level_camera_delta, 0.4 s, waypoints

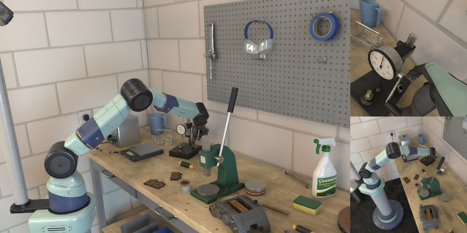R 67 592 1666, -20 97 14, 32 -7 95, 78, tips 15 0 125, 24 93 126, 6 94 126, -9 40 63, -21 39 56. Camera 668, -2 26 97, 100 7 0

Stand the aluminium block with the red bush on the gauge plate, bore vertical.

R492475334489480455518t500488498i500512498m500511499r500500503l500500504
